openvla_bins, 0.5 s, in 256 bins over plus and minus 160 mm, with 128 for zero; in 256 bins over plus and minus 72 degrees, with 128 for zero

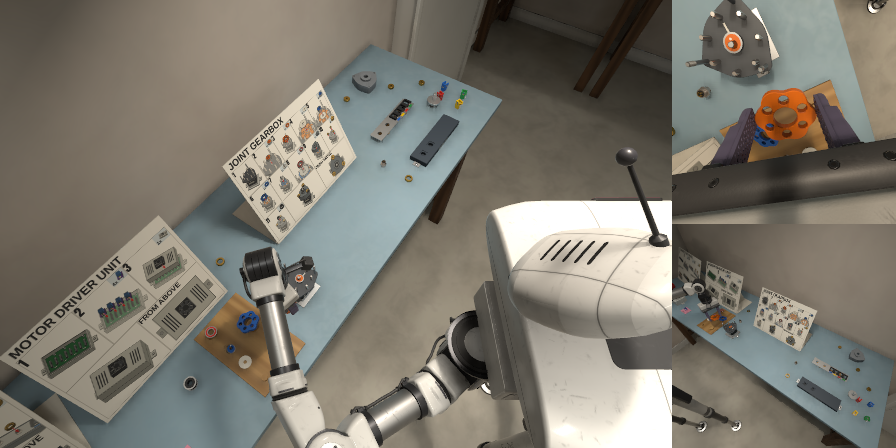R -125 185 1033, 9 46 88, 66 64 -40, 61. Base. Camera 1968, -1 -53 -85

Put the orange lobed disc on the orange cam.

150 77 158 124 150 182 129 128 128 128
